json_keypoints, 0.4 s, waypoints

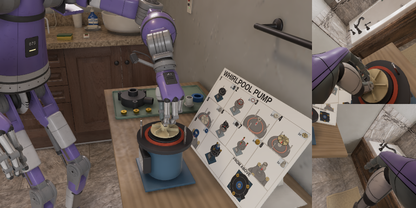R 392 -344 222, 0 0 -100, 100 0 0, 96, tips 15 -12 123, 21 106 124, 4 106 125, -13 107 122. L 578 29 194, 0 0 -100, -78 63 0, 12, tips 23 -34 123, 24 -63 125, 5 -57 123, -10 -41 60. Base. Camera 921 -577 596, -47 76 -45, 85 53 1
{"right": {"points": [391.8, -343.7, 341.8, 333.8, -343.7, 221.8, 449.8, -343.7, 221.8], "thumb": [15.0, -12.0, 123.1], "index": [21.1, 105.6, 124.2], "middle": [4.0, 106.3, 125.3], "ring": [-12.5, 106.7, 121.6]}, "left": {"points": [578.4, 29.0, 314.1, 565.8, 39.3, 194.1, 590.5, 19.4, 194.0], "thumb": [23.0, -33.6, 123.5], "index": [24.0, -63.4, 125.2], "middle": [5.4, -57.4, 123.3], "ring": [-9.8, -40.5, 60.0]}, "base": [0.0, 0.0, 0.000]}

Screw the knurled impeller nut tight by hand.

{"right": {"points": [391.4, -344.5, 341.7, 333.4, -344.5, 221.7, 449.4, -344.4, 221.7]}, "left": {"points": [576.9, 26.1, 315.0, 571.9, 34.9, 195.0, 581.9, 17.2, 195.0], "thumb": [11.2, -50.1, 117.0], "index": [21.9, -51.2, 121.2], "middle": [6.3, -55.8, 122.5], "ring": [-9.8, -41.9, 56.0]}, "base": [-0.2, -0.1, 0.000]}
